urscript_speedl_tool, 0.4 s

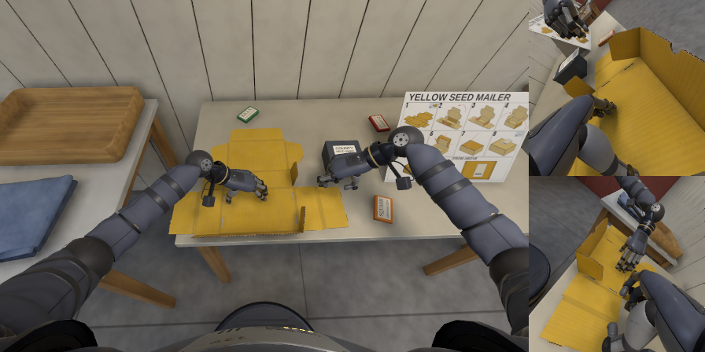R 207 580 365, -7 100 0, -100 -7 4, 29, tips 16 17 107, 16 78 107, 6 43 74, -10 40 66, -21 39 60. L -59 671 379, 3 100 2, -99 3 -12, 96, tips 15 10 123, 21 -106 124, 4 -106 126, -13 -107 122, -28 -104 102. Base. Head 0 55. Camera 686, 0 82 58, 100 0 0

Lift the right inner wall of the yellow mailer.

speedl(in_tool([0.017, -0.103, 0.170, -0.14, 0.01, -0.02]), a=5) # right
rq_move(179) # right
set_thumb([0.000, 0.000, 0.000]) # right
set_index([0.000, 0.000, 0.000]) # right
set_middle([0.000, 0.000, 0.000]) # right
set_ring([0.000, 0.000, 0.000]) # right
set_little([0.000, 0.000, 0.000]) # right
speedl(in_tool([0.000, 0.000, 0.000, 0.00, 0.00, 0.00]), a=5) # left
rq_move(0) # left
set_thumb([0.000, 0.000, 0.000]) # left
set_index([0.000, 0.000, 0.000]) # left
set_middle([0.000, 0.000, 0.000]) # left
set_ring([0.000, 0.000, 0.000]) # left
set_little([0.000, 0.000, 0.000]) # left
set_base([0.000, 0.000, 0.000])
set_head([0.00, 0.00])
